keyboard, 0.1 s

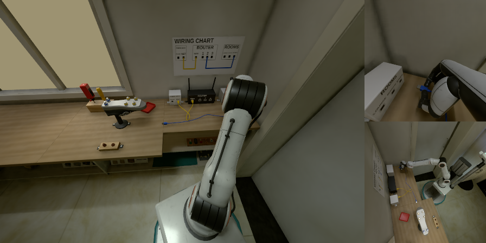R 447 586 777, 1 88 47, 100 -1 1, 1, tips 25 51 154, 26 82 156, 9 65 88, -14 62 78, -32 60 71. Base. Camera 1424, 0 71 71, 100 0 0

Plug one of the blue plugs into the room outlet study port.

> r1 x1
